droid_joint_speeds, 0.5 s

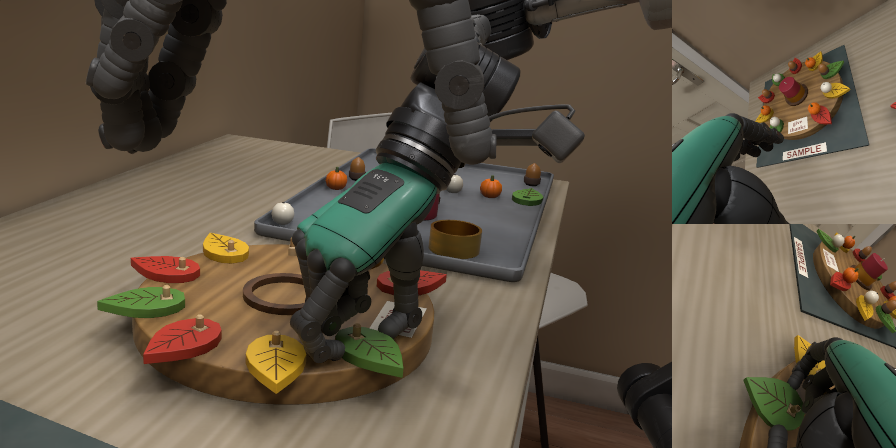R joints 79 31 -91 116 44 -62 50, 415 56 21, -2 0 -100, 74 68 -2, 22, tips 16 21 107, 17 72 107, 7 45 63, -10 43 56, -22 41 51. L joints 58 78 -29 132 71 -87 47, 440 269 232, 0 0 -100, -100 0 0, 96, tips 15 12 123, 21 -106 124, 4 -106 125, -13 -107 122, -28 -104 102. Torso joints 234. Base. Camera 416 530 282, 4 -95 -32, -100 -7 6

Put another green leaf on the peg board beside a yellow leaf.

[0.08, 0.01, 0.06, 0.05, 0.11, -0.07, -0.01, 0.68, -0.003, -0.013, 0.002, -0.002, 0.016, 0.001, 0.000, -0.001, 0.008, 0.000, -0.003, 0.003, -0.001, -0.002, 0.005, 0.00, 0.00, 0.00, 0.00, 0.00, 0.00, 0.00, 0.00, 0.000, 0.000, 0.000, 0.000, 0.000, 0.000, 0.000, 0.000, 0.000, 0.000, 0.000, 0.000, 0.000, 0.000, 0.000, 0.000, 0.000, 0.000, 0.000]
